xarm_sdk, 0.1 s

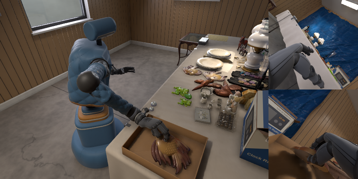R 388 -692 831, 40 -65 -64, 33 -55 76, 20, tips 18 26 124, 25 61 123, 6 64 122, -13 42 57. L 387 274 702, 33 -93 18, -93 -35 -9, 96, tips 17 13 122, 29 -106 123, 6 -107 125, -18 -107 121. Camera 159 -1148 1455, 16 81 -56, 98 -21 -3
right.set_servo_cartesian([387.6, -692.4, 830.8, 130.1, -0.3, 31.4])
right.set_gripper_position(180)
right.move_thumb(17.9, 25.7, 124.2)
right.move_index(24.8, 61.3, 122.8)
right.move_middle(5.6, 63.7, 122.5)
right.move_ring(-13.5, 42.2, 56.9)
left.set_servo_cartesian([386.6, 273.8, 701.5, -27.8, -78.6, 137.7])
left.set_gripper_position(850)
left.move_thumb(16.9, 12.6, 122.0)
left.move_index(29.1, -106.0, 123.5)
left.move_middle(5.6, -106.9, 124.6)
left.move_ring(-18.0, -107.0, 121.0)

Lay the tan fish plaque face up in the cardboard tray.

right.set_servo_cartesian([384.7, -686.3, 812.1, 136.4, -0.2, 31.4])
right.set_gripper_position(158)
right.move_thumb(17.8, 28.3, 123.1)
right.move_index(24.9, 64.6, 124.0)
right.move_middle(5.6, 65.4, 123.6)
right.move_ring(-13.3, 41.5, 57.4)
left.set_servo_cartesian([386.9, 273.6, 701.5, -27.6, -78.6, 137.5])
left.move_index(29.1, -105.9, 123.5)
